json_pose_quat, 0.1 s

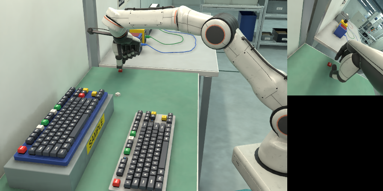R 521 -595 28, -3 -4 -100, -40 -91 5, 10, tips 25 44 155, 25 89 157, 9 61 105, -14 57 94, -30 56 85. Camera 680 687 564, -17 -86 -47, -98 20 0
{"arm": {"position": [0.521, -0.595, 0.028], "rotation": [0.022, 0.978, -0.207, -0.009], "gripper": 0.010, "thumb": [0.025, 0.044, 0.155], "index": [0.025, 0.089, 0.157], "middle": [0.009, 0.061, 0.105], "ring": [-0.014, 0.057, 0.094], "little": [-0.030, 0.056, 0.085]}}

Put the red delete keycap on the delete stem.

{"arm": {"position": [0.522, -0.595, 0.027], "rotation": [0.026, 0.978, -0.207, -0.006], "little": [-0.029, 0.056, 0.085]}}
